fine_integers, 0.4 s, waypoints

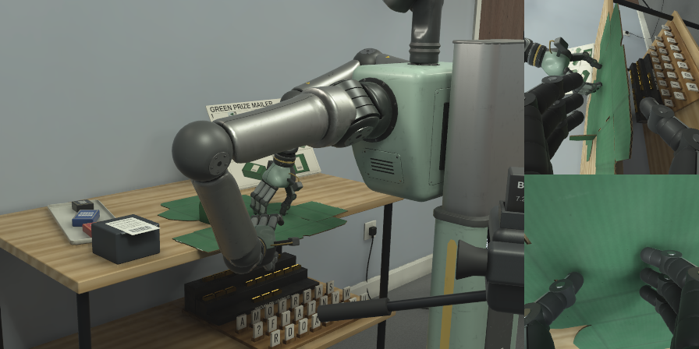R 514 -9 784, 24 4 -97, 12 99 7, 59, tips 0 -39 145, 23 38 146, 0 38 147, -23 38 147. L 320 182 793, 48 -86 -16, -22 6 -97, 59, tips 0 39 145, 23 -37 147, 0 -37 147, -23 -37 147. Base. Camera -769 1263 1302, 70 -68 -22, -69 -72 1
51389,-876,78356,1866,29000,765,5924,0,-3927,14486,2303,3751,14637,0,3768,14654,-2303,3761,14652,31993,18234,79282,-7372,21108,-18685,5908,0,3932,14473,2303,-3746,14667,0,-3746,14667,-2303,-3746,14667,0,0,0

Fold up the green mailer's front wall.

51333,-868,76559,1868,28940,667,6058,0,-4031,14586,2303,5250,14838,0,3809,14615,-2303,3779,14663,32547,17330,78335,-7459,21032,-18654,5930,0,3946,14478,2303,-3755,14652,0,-3754,14652,-2303,-3754,14652,10,2,1
